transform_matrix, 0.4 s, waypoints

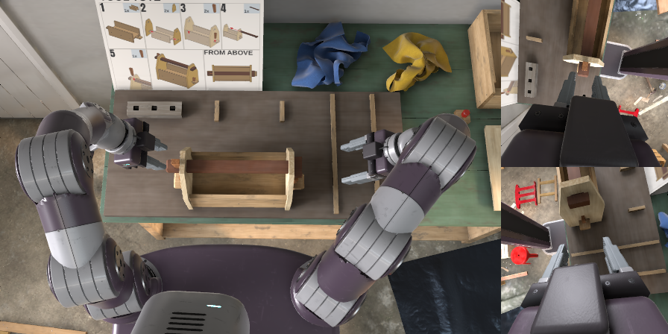R 355 -269 1018, 0 63 -77, 100 -1 0, 68. L 355 162 1062, 0 -42 -91, -100 0 0, 34. Base. Camera -7 -58 2192, 29 1 -96, 1 -100 -1
right matrix: 0.004 1.000 0.004 0.355 0.774 -0.006 0.633 -0.269 0.633 0.000 -0.774 1.018; gripper: 0.068
left matrix: -0.004 -1.000 0.002 0.355 -0.908 0.002 -0.419 0.162 0.419 -0.004 -0.908 1.062; gripper: 0.034
base: 0.000 0.000 0.000

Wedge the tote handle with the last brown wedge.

right matrix: 0.000 1.000 -0.001 0.356 0.765 0.001 0.644 -0.269 0.644 -0.001 -0.765 1.018
left matrix: -0.005 -1.000 0.002 0.356 -0.908 0.004 -0.419 0.181 0.419 -0.004 -0.908 1.102
